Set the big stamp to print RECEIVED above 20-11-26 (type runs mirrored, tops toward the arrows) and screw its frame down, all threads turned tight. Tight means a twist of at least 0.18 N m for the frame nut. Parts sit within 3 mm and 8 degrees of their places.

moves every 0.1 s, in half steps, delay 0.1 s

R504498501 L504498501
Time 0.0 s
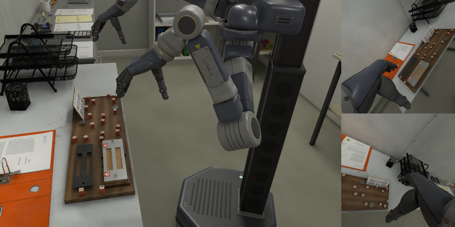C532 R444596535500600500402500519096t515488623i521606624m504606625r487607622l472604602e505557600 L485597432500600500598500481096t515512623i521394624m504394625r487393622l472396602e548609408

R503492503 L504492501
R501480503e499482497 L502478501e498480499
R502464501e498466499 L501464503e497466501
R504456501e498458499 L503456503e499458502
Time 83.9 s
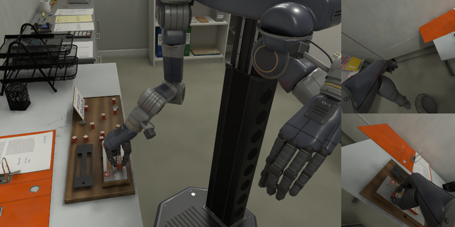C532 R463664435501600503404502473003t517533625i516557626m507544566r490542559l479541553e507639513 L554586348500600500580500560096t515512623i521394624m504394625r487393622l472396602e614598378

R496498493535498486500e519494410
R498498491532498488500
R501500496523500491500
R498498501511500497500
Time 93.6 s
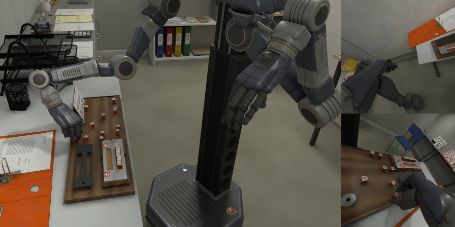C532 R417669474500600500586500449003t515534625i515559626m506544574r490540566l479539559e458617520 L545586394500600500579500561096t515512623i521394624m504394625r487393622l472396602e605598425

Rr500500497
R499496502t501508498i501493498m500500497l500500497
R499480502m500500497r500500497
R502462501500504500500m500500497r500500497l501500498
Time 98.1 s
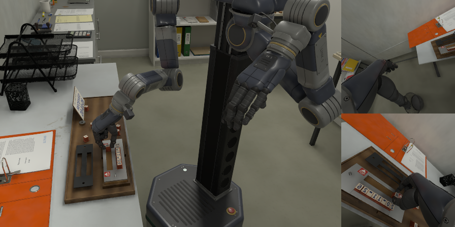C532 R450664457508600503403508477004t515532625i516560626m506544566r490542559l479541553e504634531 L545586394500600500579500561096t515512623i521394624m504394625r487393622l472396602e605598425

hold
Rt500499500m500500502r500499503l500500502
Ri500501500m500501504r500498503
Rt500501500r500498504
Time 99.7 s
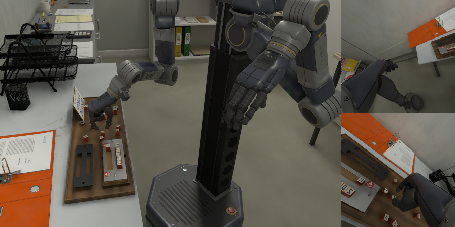C532 R441663483500600500403500476010t515529625i515565626m507544574r490540566l479539560e499640556 L545586394500600500579500561096t515512623i521394624m504394625r487393622l472396602e605598425

hold
hold
hold
R499514502
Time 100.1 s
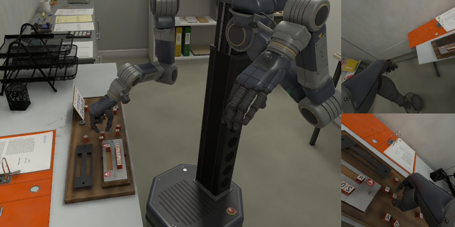C532 R441665484500600500403500476010t515529625i515565626m507544574r490540566l478539560e499640558 L545586394500600500579500561096t515512623i521394624m504394625r487393622l472396602e605598425

R499528502t500506500i500494500
R501520502t500507500i500493500
R501506502i500493500
Rt500506499i501493499
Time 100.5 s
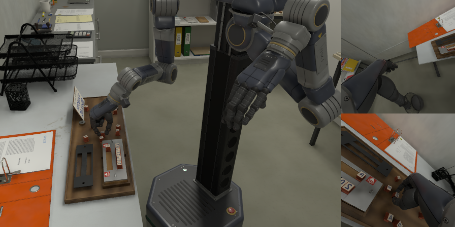C532 R441669484500600500403500477003t515534625i515560626m507544574r490540566l478539560e499640559 L545586394500600500579500561096t515512623i521394624m504394625r487393622l472396602e605598425

Ri501494498
Rt501507497i501492497m500500497r500500497l501500497
R499496502
R499482502t501507498m500500497
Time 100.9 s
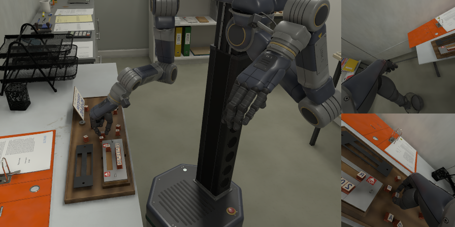C532 R441669484500600500403500476002t515534625i516558626m507544573r490540564l479539558e499640559 L545586394500600500579500561096t515512623i521394624m504394625r487393622l472396602e605598425

R499466502i501494498m500500497r500500497l500500498
R502444499m500500497l500500498
R505432487501500498500
R517450449502502492500m500500497r499501498l500501498e523488405
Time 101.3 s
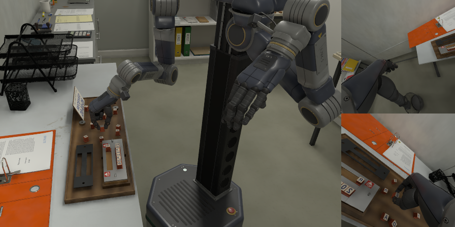C532 R441660483500600500403500477002t515534625i516559626m507544569r491540561l479539555e499640556 L545586394500600500579500561096t515512623i521394624m504394625r487393622l472396602e605598425

R529478412504502486500
R536494394505502483500
R534500395504502485500
R527510414503500488500
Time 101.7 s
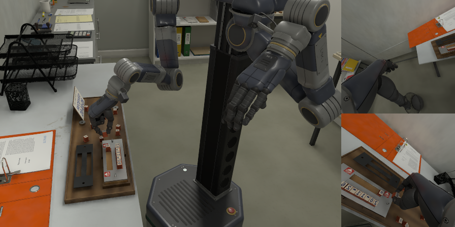C532 R447655463511599503403511478002t515534625i516559626m507544567r490541560l478540554e504635533 L545586393500600500579500561096t515512623i521394624m504394625r487393622l472396602e605598425

R520520439501500490500
R511528474
R502530499
R500520508
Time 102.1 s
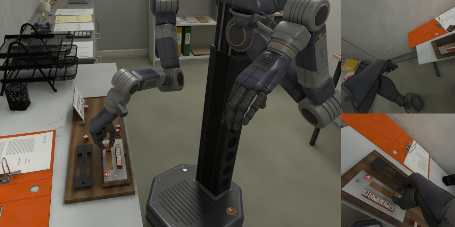C532 R451660452517598504404518479002t515534625i516559626m507544567r490541560l478540554e504630521 L545586394500600500579500561096t515512623i521394624m504394625r487393622l472396602e605598425

hold
hold
hold
R500502500502504501500
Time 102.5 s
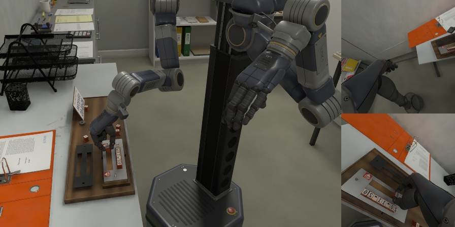C532 R451662453517598504404517478002t515534625i516559626m507544567r490541560l478540554e504631523 L545586394500600500579500561096t515512623i521394624m504394625r487393622l472396602e605598425

R500506500502506501500
R498504501
R498502501
R499502502499500502500
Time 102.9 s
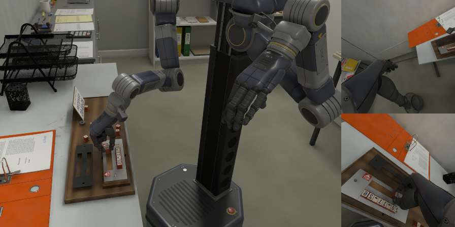C532 R451663453517598504403517481002t515534625i516559626m507544567r490541560l478540554e504630522 L545586394500600500579500561096t515512623i521394624m504394625r487393622l472396602e605598425

R501504502499500504500
R502504507497500512500
R506502510495500517500
R504500509496500514500
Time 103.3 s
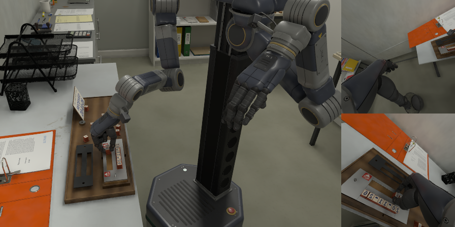C532 R451664453511599503402511481002t515534625i516559626m507544567r490541560l478540554e504632525 L545586394500600500579500561096t515512623i521394624m504394625r487393622l472396602e605598425

R501500504
hold
hold
Rt501505499i501496499
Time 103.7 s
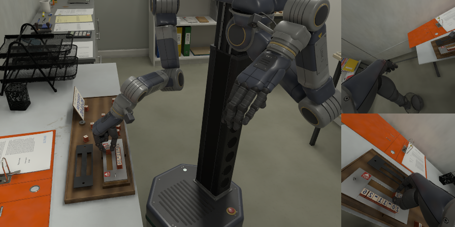C532 R451664454507600502402507481002t515534625i516559626m507544567r490541560l478540554e505633528 L545586394500600500579500561096t515512623i521394624m504394625r487393622l472396602e605598425

Rt500502500i500499500
Rt500499500i500501500
Rt500498500i500502500
Rt500497500i499503500
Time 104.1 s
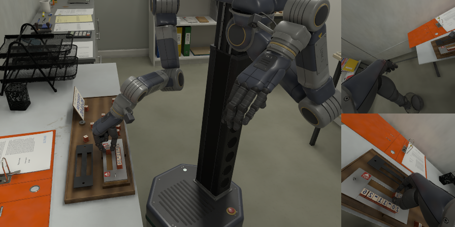C532 R451664454507600502402507481004t515533625i516559626m507544567r490541560l478540554e505633528 L545586394500600500579500561096t515512623i521394624m504394625r487393622l472396602e605598425

Rt500497500i499503500
hold
Rt500499500m500500502r500500502l500500502
Rt500501500m500499505r500500503
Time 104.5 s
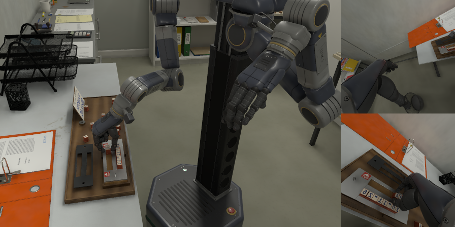C532 R451664454507600502402507481008t515530625i515562626m507544567r490541560l478540554e505633528 L545586394500600500579500561096t515512623i521394624m504394625r487393622l472396602e605598425

Rr500500503
R501496502t500501499m499500505r500500503l500500502
R499482502m499500502
R496470507502498501500m500500502r500500502l500500502
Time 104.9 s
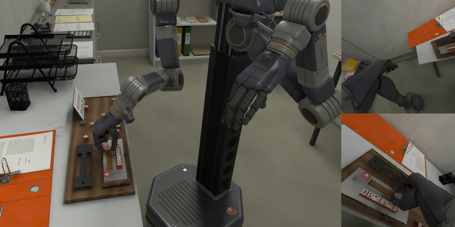C532 R451664454507600502402507481007t515531625i515563626m506543572r490541563l478540557e505633528 L545586394500600500579500561096t515512623i521394624m504394625r487393622l472396602e605598425

R484472537505484503500m500500502r500500502
R472482569509468504500t500497500i500502499
R461490593513456507500r500499501
R456496604514450510500i500502500l501499501
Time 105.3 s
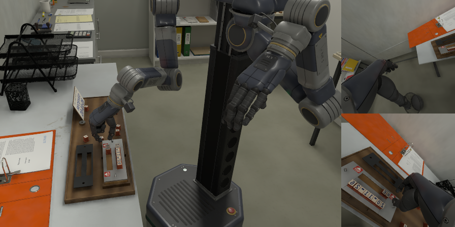C532 R447659464503600508406506465009t515530624i515563625m506543574r490541565l478540558e503635532 L545586394500600500579500561096t515512623i521394624m504394625r487393622l472396602e605598425

R457498609514450510500
R457498609512450511500
R459498609511448513500
R459498611511448515500
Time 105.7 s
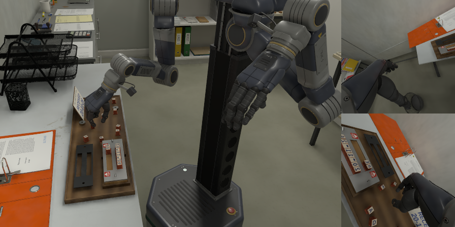C532 R436658488490598516426503433011t515528624i515565626m506543575r490540566l479539559e499640553 L545586394500600500579500561096t515512623i521394624m504394625r487393622l472396602e605598425

R457498611509448515500e507488601
R459500611507448514500e510482596
R459500611506448516500e516476591
R459502609504450516500
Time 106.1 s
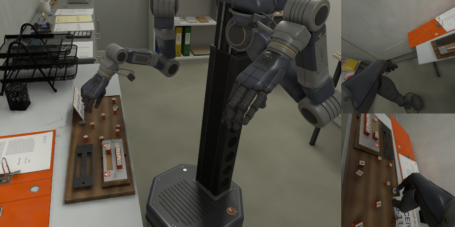C532 R426658512472595515458502409011t515528624i515565626m506543575r490540566l479539559e500637576 L545586394500600500579500561096t515512623i521394624m504394625r487393622l472396602e605598425

R460514591500458515500
R462528569499468510500
R471534540500482506500
R482532514
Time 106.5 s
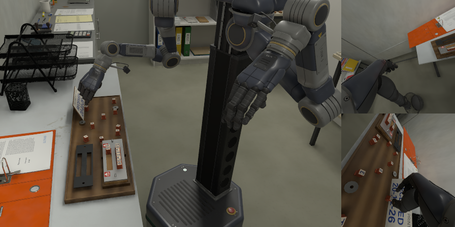C532 R417662530460592506484500401011t515528624i515565626m506543575r490540566l479539559e502632590 L545586394500600500579500561096t515512623i521394624m504394625r487393622l472396602e605598425

R493520502
hold
hold
hold
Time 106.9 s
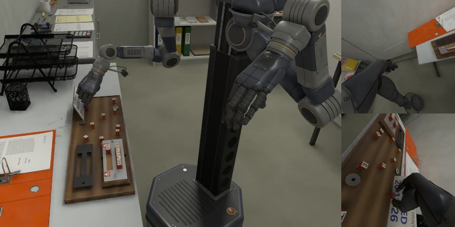C532 R416665530460591506486500401011t515528624i515565626m506543575r490540566l479539559e502632590 L545586394500600500579500561096t515512623i521394624m504394625r487393622l472396602e605598425

hold
R498514501
R495528503t500504500i500495500
R497520503t500505500
Rt500505500i500494500
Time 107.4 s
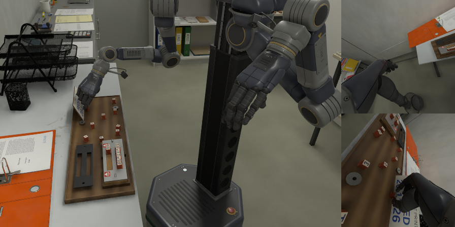C532 R415668530460591506486500401010t515528624i515564626m506543575r490540566l479539559e502632590 L545586394500600500579500561096t515512623i521394624m504394625r487393622l472396602e605598425

Rt500504500i501494500
Rt500504500i501494500
Rt500501500i500497499
Rt501505498i501494497m500500498r500501498l500500499
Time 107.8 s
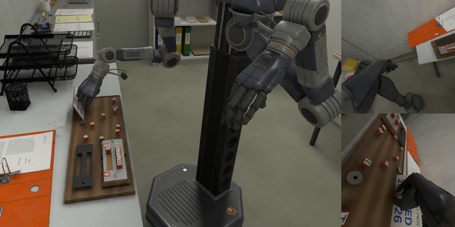C532 R415669530460591506486500401003t515533625i516559626m506543575r490540566l479539559e502632590 L545586394500600500579500561096t515512623i521394624m504394625r487393622l472396602e605598425

Rt501506498m500500497r500500497l500500497
R501498502t501508498i501493498
R504482501m500500497r500500497
R510464501m500500497r500500497l501501498
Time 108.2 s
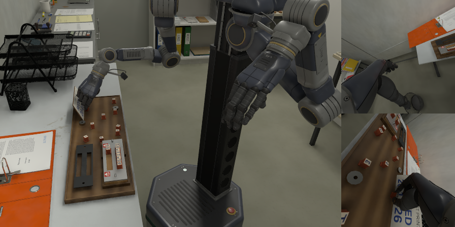C532 R415669530460591506486500401003t515533624i516558625m506544572r490540563l478539557e502632590 L545586394500600500579500561096t515512623i521394624m504394625r487393622l472396602e605598425

R517450498m500500497l501501498
R524446494500502500500
R530456464502514499500m500500497r500501498l500500499
R534472432505528497500
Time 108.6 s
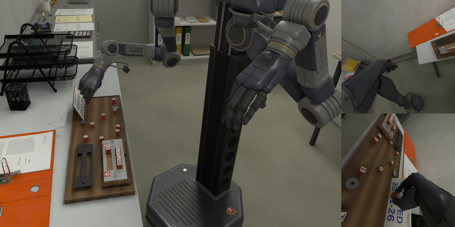C532 R418659529460591506485500401002t515533624i516557626m506544569r490540561l479540555e503631591 L545586394500600500579500561096t515512623i521394624m504394625r487393622l472396602e605598425

R539486407505538497500
R542494393505544497500
R542496387507548498500
R542498385507550498500
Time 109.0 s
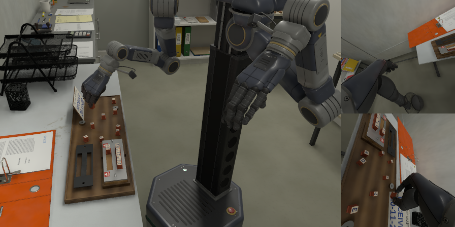C532 R427656511465592520460504409002t515533624i516557626m506544567r490541559l478540554e501637577 L545586394500600500579500561096t515512623i521394624m504394625r487393622l472396602e605598425

R545498384505550497500
R545498384505550497500e514492351
R545498384505550497500 L501498504
R545498384505550495500
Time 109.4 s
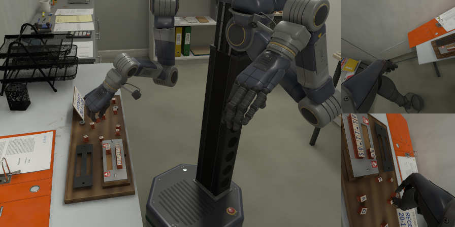C532 R437656485479591535429510431002t515533624i516557626m506544567r490541559l478540554e500639547 L545586394500600500579500561096t515512623i521394624m504394625r487393622l472396602e605598425

R542498385503550495500
R542498385502548494500
R538506400502542494500
R531516421501536496500
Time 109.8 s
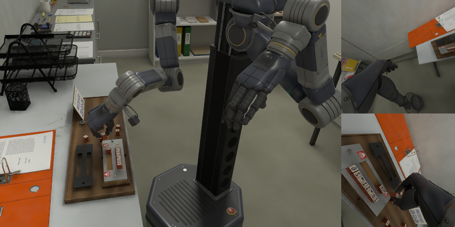C532 R448656459497590543409515462002t515533624i516557626m506544567r490541559l478540554e504627516 L545586394500600500579500561096t515512623i521394624m504394625r487393622l472396602e605598425

R517526457501522498500
R506532491
R500526506
hold
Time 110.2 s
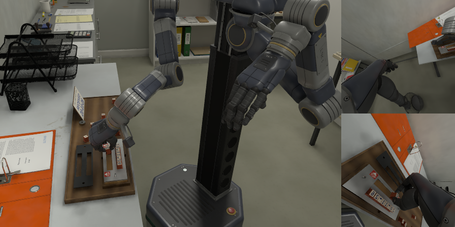C532 R452660448507590544404517479002t515533624i516557626m506544567r490541559l478540554e502618505 L545586394500600500579500561096t515512623i521394624m504394625r487393622l472396602e605598425

R501500504498500499500
hold
hold
R499502502
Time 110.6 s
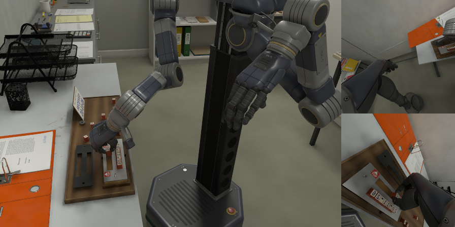C532 R452662449507590543404517479002t515533624i516557626m506544567r490541559l478540554e502618506 L545586394500600500579500561096t515512623i521394624m504394625r487393622l472396602e605598425

R498506501499502502500
R496504501
R496502501
R499502502499500502500
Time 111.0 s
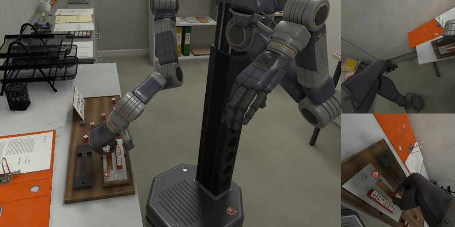C532 R452663448506590543403517480002t515533624i516557626m506544567r490541559l478540554e502618505 L545586394500600500579500561096t515512623i521394624m504394625r487393622l472396602e605598425

R501502502498500506500
R502502507497500512500
R504502509497500518500
R504502509498500514500
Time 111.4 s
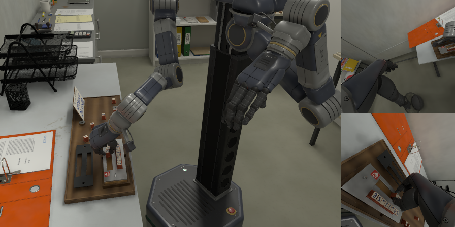C532 R452664448504590542403513480002t515533624i516557626m506544567r490541559l478540554e502620507 L545586394500600500579500561096t515512623i521394624m504394625r487393622l472396602e605598425

hold
hold
hold
Rt501504499i501497499
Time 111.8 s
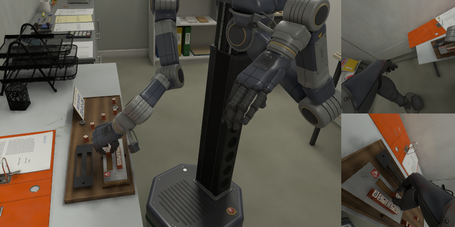C532 R452664449497591541402506480002t515533624i516557626m506544567r490541559l478540554e503621509 L545586394500600500579500561096t515512623i521394624m504394625r487393622l472396602e605598425

Rt500501500i500500501
Rt500498500i500502500
Rt500497500i499503500
Rt500497500i499503499
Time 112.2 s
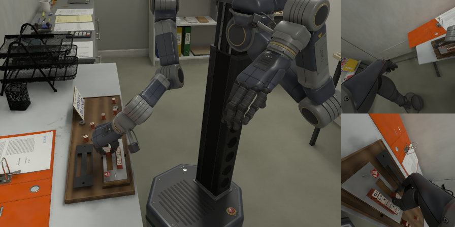C532 R452664449497591542402506480005t515531625i516558626m506544567r490541559l478540554e503621509 L545586394500600500579500561096t515512623i521394624m504394625r487393622l472396602e605598425

hold
Rt500500499i500503500m500500502r500500502l500500502
Rt500501500l500499503
R499492502m500500502l500499504
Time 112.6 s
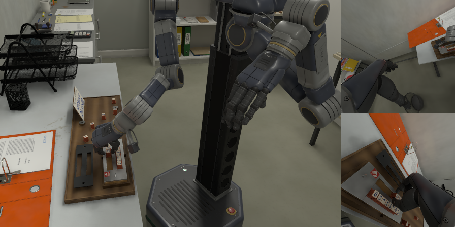C532 R452664449497591542402506480008t515530624i515562626m506544568r490541560l478540555e503621509 L545586394500600500579500561096t515512623i521394624m504394625r487393622l472396602e605598425

R499480502m500500502r500500502l501499503
R494472517492498498500t500501500m500500502r500500502
R484476545480494497500m500500502r500500502l501500502e515540554
R475484574470490496500t500498500i499503500m500500502r500500502
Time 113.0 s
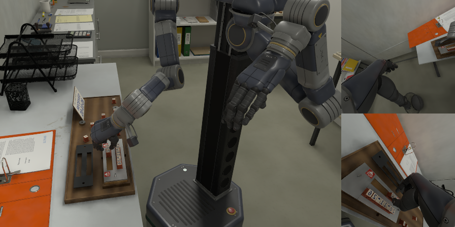C532 R451660451497593538403506478008t515530625i516563626m506544570r490541563l479539558e504622510 L545586394500600500579500561096t515512623i521394624m504394625r487393622l472396602e605598425

R468492591462488496500m500500502r500500502l500500501
R466498592460488496500m500500502r500500502
R468510583464490495500m500500502
R475520566470492494500m500500502r500499501
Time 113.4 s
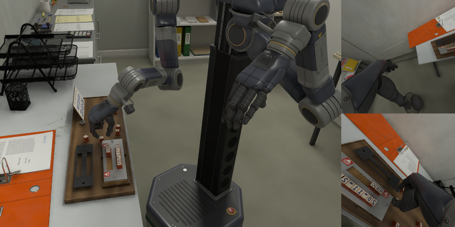C532 R444660469498599510405501469011t515528625i515565626m507544572r490541565l479539560e504636534 L545586394500600500579500561096t515512623i521394624m504394625r487393622l472396602e605598424

R486526538484496498500
R495524513
R499514502
R501504502500500500500
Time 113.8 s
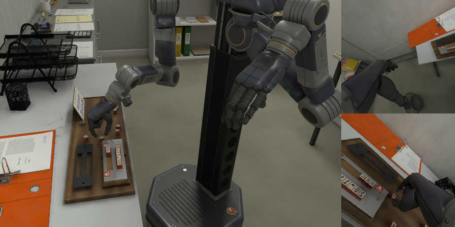C532 R441665475500600500406500466011t515528625i515566626m507544574r490540566l479539560e501639551 L545586394500600500579500561096t515512623i521394624m504394625r487393622l472396602e605598425

hold
hold
R499514502
R499528502t500505500i501494500
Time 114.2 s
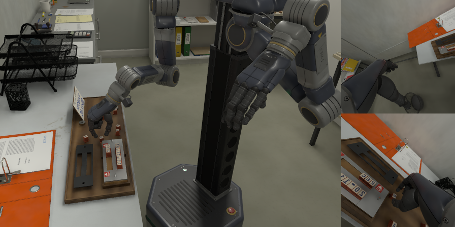C532 R441665475500600500406500466011t515528625i515566626m507544574r490540566l479539560e501639551 L545586394500600500579500561096t515512623i521394624m504394625r487393622l472396602e605598425

R501520502t500506500i501493500
R501506502i501493500
Rt500505500i501493500
Rt500502499i500497499
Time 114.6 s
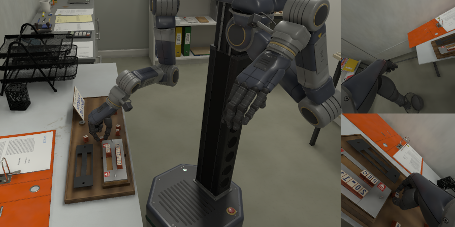C532 R441669475500600500406500466003t515533625i516560626m507544574r490540566l479539560e500639553 L545586394500600500579500561096t515512623i521394624m504394625r487393622l472396602e605598425

Rt501506498i501493497m500500499r500501499l500500499
R499498502i501493497m500500497r500500497l501500497
R499484502t501508498i501493498
R499470502498502499500t501507498m500500497r500500497
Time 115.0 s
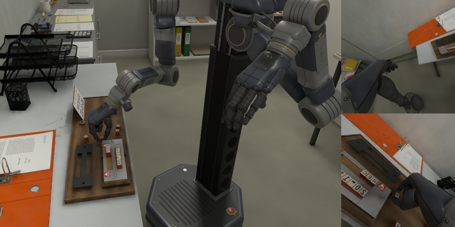C532 R441669475500600500406500466002t515534624i516558625m507544572r490540564l479539558e500639553 L545586394500600500579500561096t515512623i521394624m504394625r487393622l472396602e605598425

R501466504498518499500m500500497r500500497l500500498
R502470507500536500500
R502484509500554500500m500500497r500501498l500501498
R501496511501568498500
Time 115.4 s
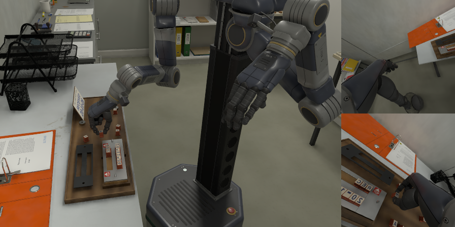C532 R441662476500600499401500484002t515534624i516558626m507544569r490540561l479539555e501639548 L545586394500600500579500561096t515512623i521394624m504394625r487393622l472396602e605598425

R501498513501572498500e522482431
R499500512502572501500m500500498r499501499l500501499
R501512511502564501500
R500524508500552500500
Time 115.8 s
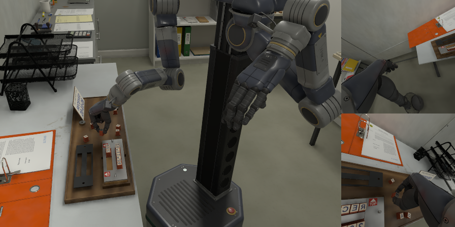C532 R441663478500600500407500537002t515534624i516558626m507544567r490541560l479540554e505635534 L545586394500600500579500561096t515512623i521394624m504394625r487393622l472396602e605598425

R500530506500528500500
R501530504500508500500
R499518504
R499506502500500500500
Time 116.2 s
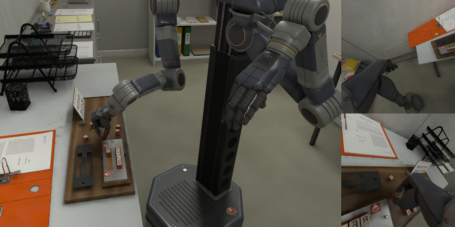C532 R441669479500600500416500554002t515534624i516558626m507544566r490541559l478541554e506634530 L545586394500600500579500561096t515512623i521394624m504394625r487393622l472396602e605598424

hold
hold
Rt500505499i501494499
Rt500502500i500498500
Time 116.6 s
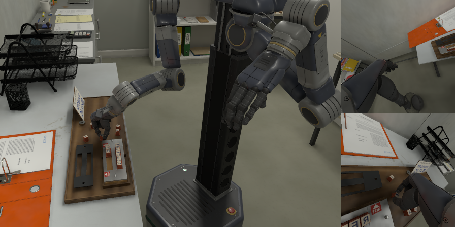C532 R441669479500600500416500554002t515534624i516558626m507544566r490541559l478541554e506634530 L545586394500600500579500561096t515512623i521394624m504394625r487393622l472396602e605598425

Rt500499500i500501500
Rt500498500i500502500
Rt500497499i499504499
Rt500496500i499505500
